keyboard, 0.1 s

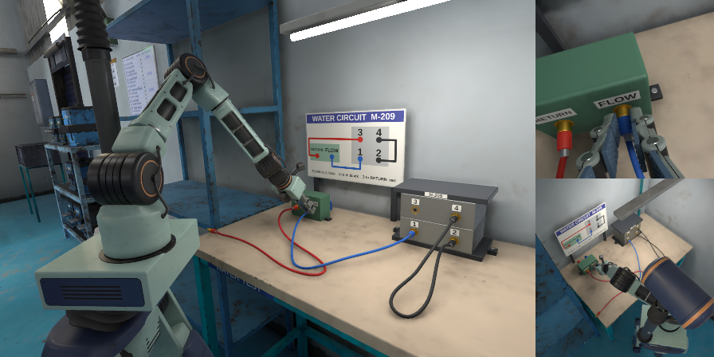R 129 369 1093, 49 71 51, 72 0 -70, 15. Camera 426, -1 22 98, 100 6 0

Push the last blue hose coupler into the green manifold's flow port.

> z21
